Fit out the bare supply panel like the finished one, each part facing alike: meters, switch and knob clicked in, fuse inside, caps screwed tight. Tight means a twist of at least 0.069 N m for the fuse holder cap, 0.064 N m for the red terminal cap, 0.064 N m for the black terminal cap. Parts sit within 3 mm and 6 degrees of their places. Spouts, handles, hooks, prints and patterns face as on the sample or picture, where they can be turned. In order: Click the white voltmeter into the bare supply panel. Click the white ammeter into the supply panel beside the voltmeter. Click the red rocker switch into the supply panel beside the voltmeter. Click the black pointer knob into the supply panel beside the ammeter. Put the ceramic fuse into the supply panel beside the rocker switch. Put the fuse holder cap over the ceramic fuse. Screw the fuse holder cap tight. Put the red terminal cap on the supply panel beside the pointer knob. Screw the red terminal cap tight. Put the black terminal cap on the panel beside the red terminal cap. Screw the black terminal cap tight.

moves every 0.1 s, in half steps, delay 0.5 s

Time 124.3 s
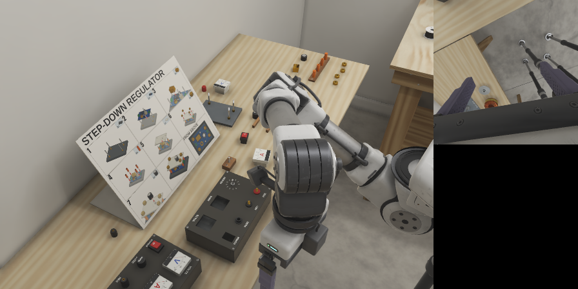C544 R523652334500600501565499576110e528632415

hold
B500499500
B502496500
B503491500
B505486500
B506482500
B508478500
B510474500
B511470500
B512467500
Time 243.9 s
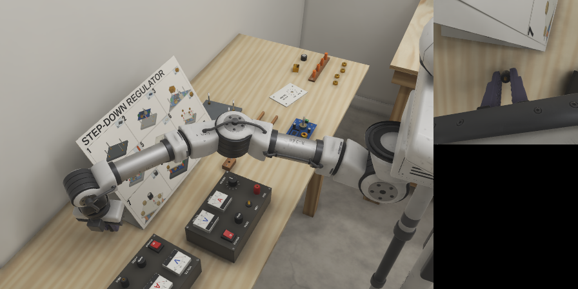C544 R424718404503597524599500486015e504665427

R618496516500420498500
R620502516502412498500
R621502514502406498500e588510600
R621502514500404498500
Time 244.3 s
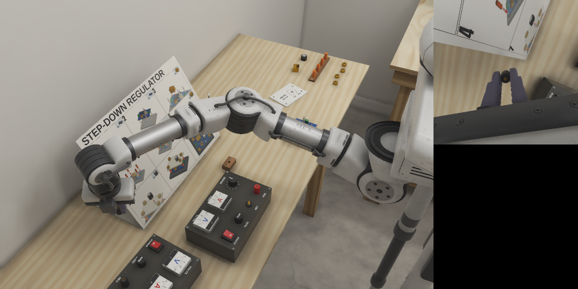C544 R440705406494597524598501522015e513655444

R621502514500402498500
R623502511500404498500
R623500511500406498500
R619502512500412498500
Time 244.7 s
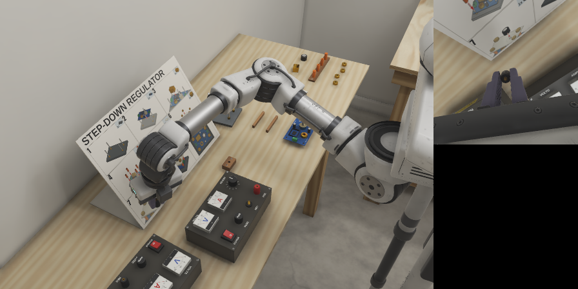C544 R461705409482597518571500570015e530653466

R615504511500418498500e594560548
R600508508500428498500e579564537
R581512508500440498500e565560525
R556518505500460498500
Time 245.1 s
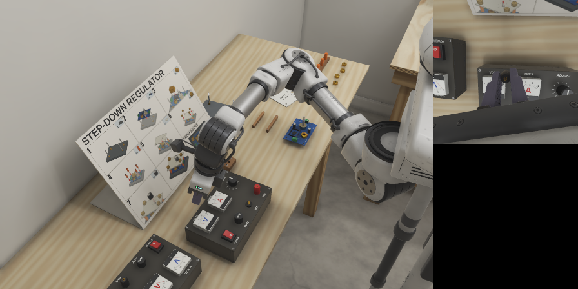C544 R490705412475597501502500600015e552660483

R535522503500478500500
R516516501500490500500
hold
R500502500
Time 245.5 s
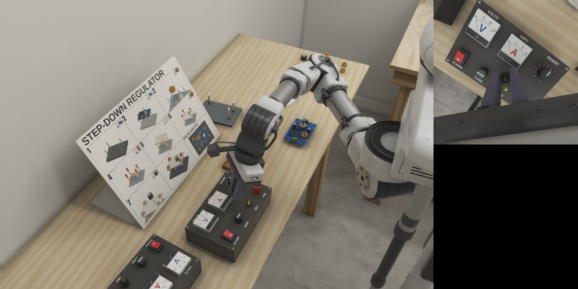C544 R509707414478597489456500590015e569672492

hold
hold
hold
hold
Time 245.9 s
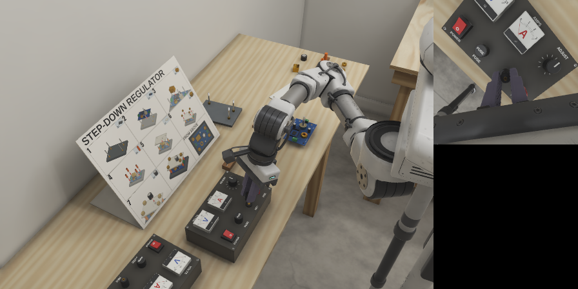C544 R512709414479597488450500586015e573677493

R502504498
R504506497
R504510497
R502512500
R500512500
R500510500
R500510500
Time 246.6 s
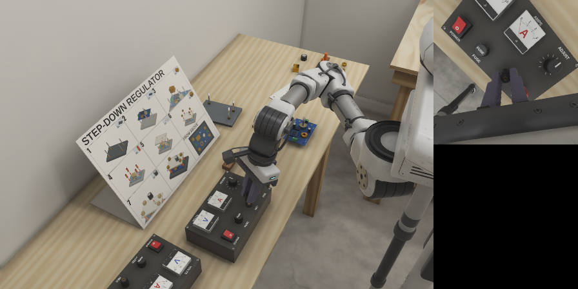C544 R513710414479597488450500587015e573677493

R500512500
R500512500
R500500500
hold
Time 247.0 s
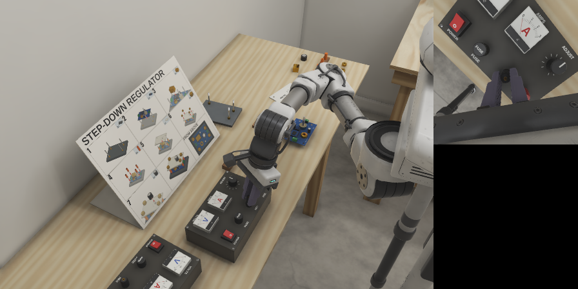C544 R513713413479597488450500586015e573678493

hold
hold
hold
hold
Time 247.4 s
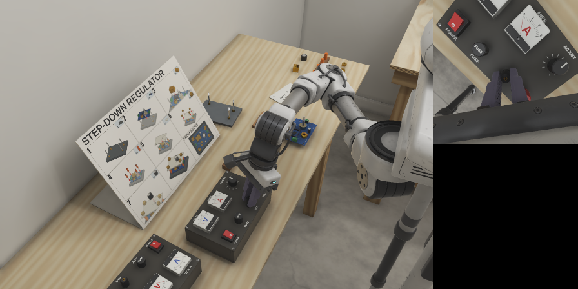C544 R513713413479597488450500587015e574679493

R500500500500500500510
R500500498500500500509
hold
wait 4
R500500502501516496500
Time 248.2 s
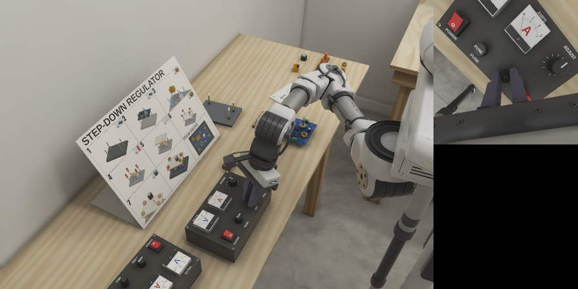C544 R513713413479597488450500587015e574679493

R500502502504532491500
R500502500507540486500
R500502500506542480500
R500502500506544478500
R500502502503544477500
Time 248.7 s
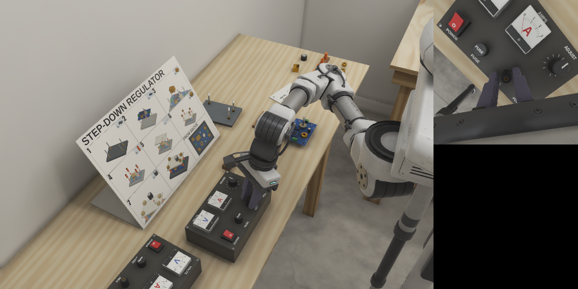C544 R513713413479597489453500588024e573678493

R502502500502542481500
R502502500499540486476
R500500500499528494500
hold
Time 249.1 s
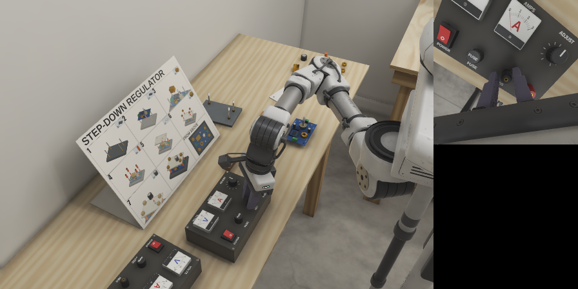C544 R513714413488599497478500598024e565668490

hold
R500500500500504500500
R500500500500542500500
R500500498500588500500
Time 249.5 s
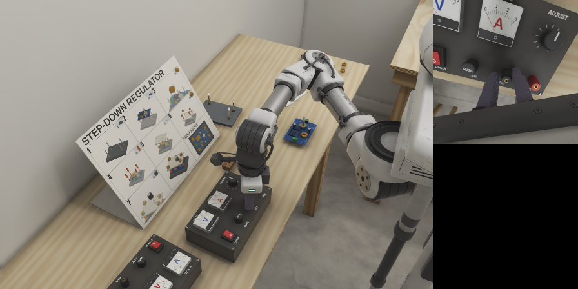C544 R513714413500600500508500600024e562664489

R500500498500614500500
R500500498500620498500
R500500498500620498500
R500500498498620500500
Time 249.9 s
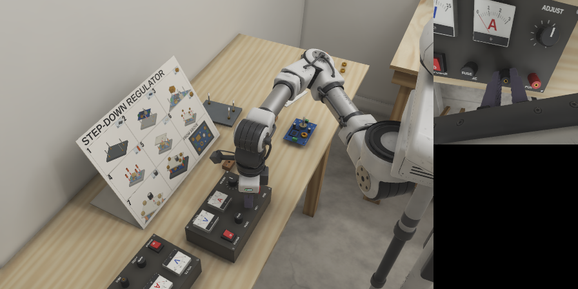C544 R513714414500600500514500599015e562663489

R500500498498620500500e507480494
R500500498498620500500e504492497
R500500498498620500500e498504498
R500500498498620500500e502496498
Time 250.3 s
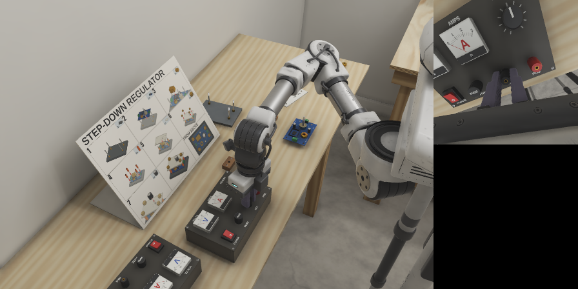C544 R513714414500600500587500549015e565653487

R498500498498620500500e498504500
R498500498498620500500e496510501
R498500498498620500500e498508502
R498500498498620500500e500504500
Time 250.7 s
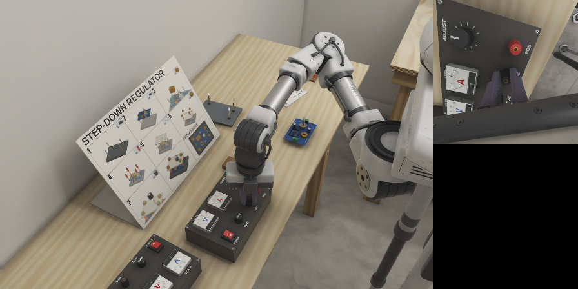C544 R513714414500600500594500466015e566650486

R498500498498620500500e500500500
R498500498498620500500e500502500
R498500498498622500500e500500500
R498500498498622500500e502502502
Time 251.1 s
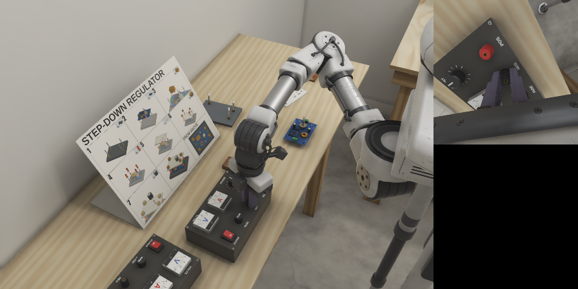C544 R514714414500600501545500411015e566650486

R498500500498620500500e504500501
R498500500498620500500e502502500
R498500500498620500500e502502502
R498500500500616500510
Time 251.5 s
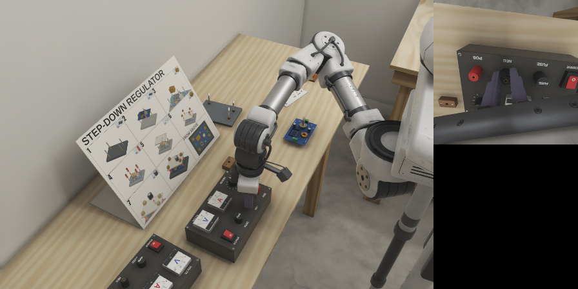C544 R514714414500600501461501408015e566650486

R498500500500578500509
Re506492499
hold
R500500500500494500500
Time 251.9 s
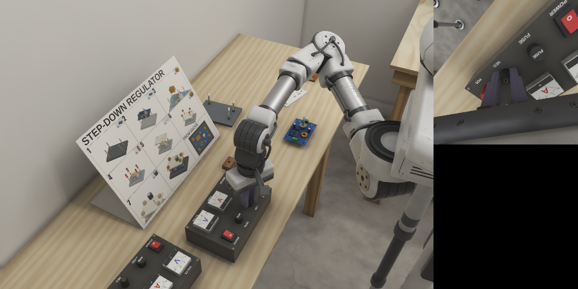C544 R513714413501600500402501481015e566649486

R500500500500456502500
R500500500500412502500
R500500500500386500500e484554513
R500500500500380500500
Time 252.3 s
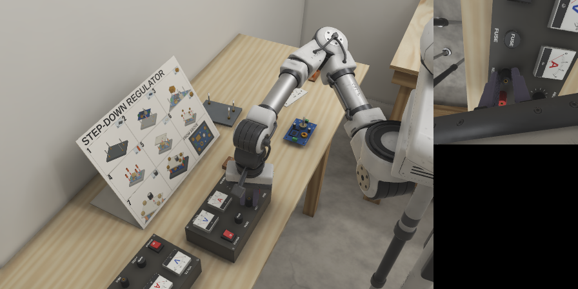C544 R513714413500600500401500515025e567647485

R500500500500380500500
R502500500502380500500
R500500500502380502500e483548506
R500500500500380502500
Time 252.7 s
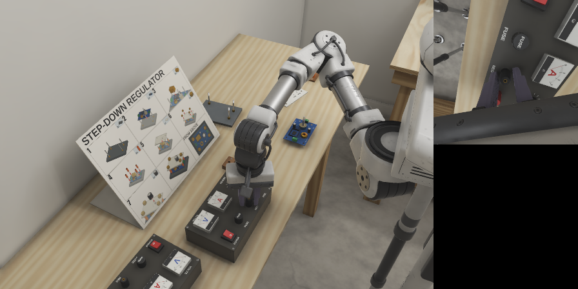C544 R513714414500600500407500464024e565653487

R500502500500380500500
R500502500500380500500e492524500
R500500498500380500500e498504500
R500498500500380502500e498506498
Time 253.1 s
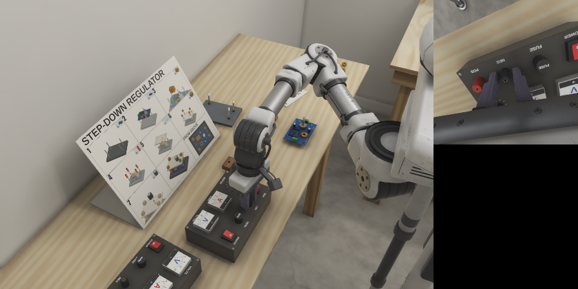C544 R513714414500600500457500410024e562663489

R500498500500380502500e504492501
R500500500500380500500
R500500500502380500500e498496498
R500502500500380500500e502498502
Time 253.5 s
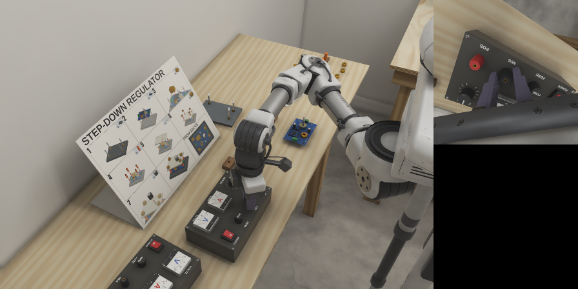C544 R513714414500600500541500409024e560669489

R500500502500380500500
R500500500500380500500e500500500
R500500500500380502500
R500500500500380502500e504490499
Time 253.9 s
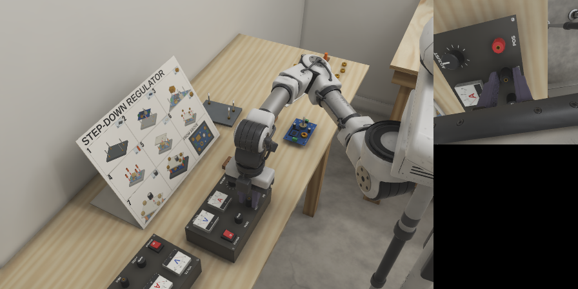C544 R513714413500600500596500472024e560669489

R500500500500378500500e502496502
R500500500502384500476
R500500500500424500500
R500500500500468500500
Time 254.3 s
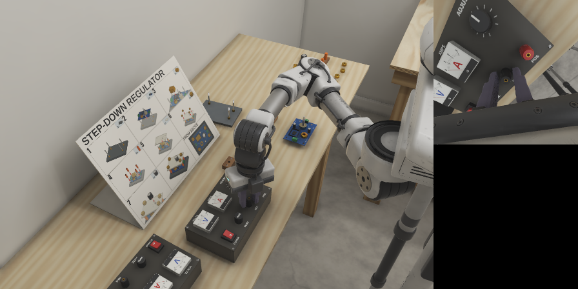C544 R513714414500600500577500564024e560670489

hold
hold
hold
R500500498500550500500
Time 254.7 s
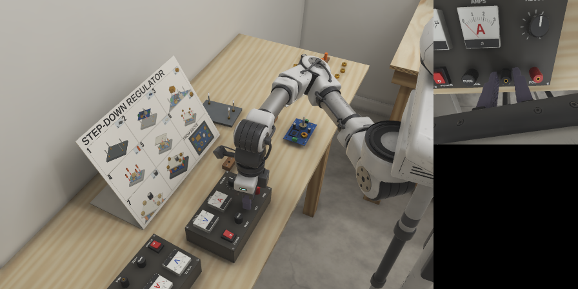C544 R513714414500600500512500599017e559671489

R500500498500598500500
R500500498500618500500
R500500498500620500500
R500500498500622500500
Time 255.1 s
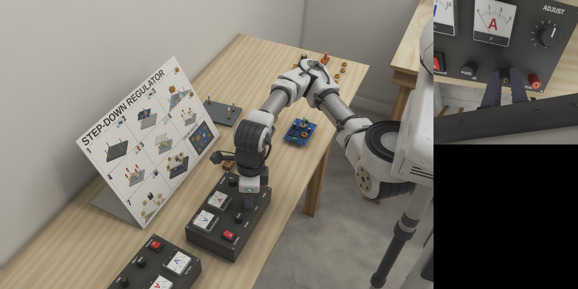C544 R513714414500600500509500600016e559672489

R500500498500622500500
R500500498498620498500
R500500498498620498500
R500500498500622500500
